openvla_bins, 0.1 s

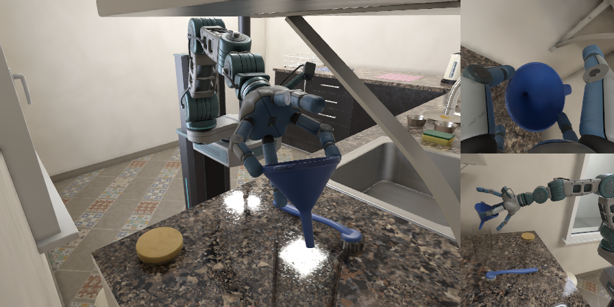R 97 11 435, 26 70 -66, -96 13 -25, 106, tips 0 -61 157, 102 0 154, 0 64 158, -102 0 154. Camera 450, -3 -91 -40

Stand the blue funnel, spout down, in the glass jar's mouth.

130 136 124 145 126 131 144 128 128 128 128 128 128 128 128 128 128 128 128
